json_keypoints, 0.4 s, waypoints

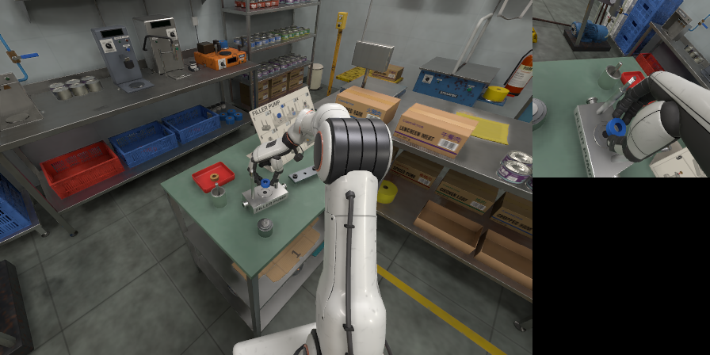R 688 -9 108, 0 3 -100, 42 91 2, 31, tips 22 38 177, 33 91 178, 8 90 177, -15 61 79, -31 59 73. Base. Head -13 42. Camera 24 138 743, 72 -16 -67, -22 -98 0
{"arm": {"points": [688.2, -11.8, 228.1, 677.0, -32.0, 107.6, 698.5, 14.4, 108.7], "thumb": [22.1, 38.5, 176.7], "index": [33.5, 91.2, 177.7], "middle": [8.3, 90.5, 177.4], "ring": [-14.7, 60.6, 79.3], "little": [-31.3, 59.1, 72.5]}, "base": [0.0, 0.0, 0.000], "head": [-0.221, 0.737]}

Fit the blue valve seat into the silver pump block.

{"arm": {"points": [687.3, -11.0, 198.0, 680.0, -24.8, 77.6, 695.3, 8.2, 78.4], "thumb": [23.4, 59.1, 171.7], "index": [32.1, 82.4, 175.1], "middle": [8.1, 80.0, 173.0], "ring": [-14.2, 60.4, 79.3], "little": [-30.2, 59.0, 73.2]}, "base": [-0.2, 0.0, 0.000], "head": [-0.223, 0.736]}
